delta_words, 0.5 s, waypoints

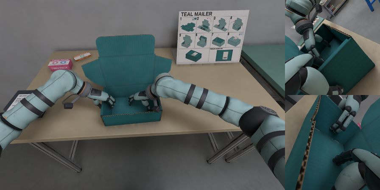R -13 513 374, -1 100 1, -91 -2 41, 81, tips 14 -6 103, 18 89 104, 4 92 105. L -161 491 356, 9 100 1, -99 9 -12, 18, tips 13 -26 104, 17 -55 104, 3 -56 104. Base. Head 0 42. Camera 526, 0 75 66, 100 0 0

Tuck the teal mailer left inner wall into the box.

R right 1 down 7 near 1 tipnear 1 tipright 1 close 12t500500500i500500500m500492502 L left 1 up 1 away 1 tipaway 0 close 17t503469485i500521492m500512496 B500500500 E498499
